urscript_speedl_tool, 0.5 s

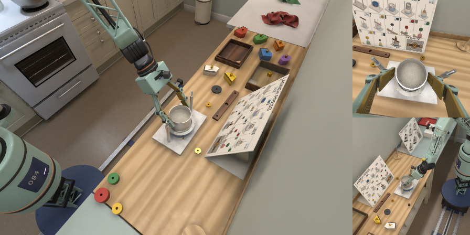R -12 698 491, 47 83 -31, -55 0 -84, 117. Base. Camera 1626, -3 83 56, 100 3 0

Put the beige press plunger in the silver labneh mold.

speedl(in_tool([0.017, 0.025, -0.131, -0.01, 0.00, 0.01]), a=5)
rq_move(85)
set_base([0.000, 0.000, 0.000])
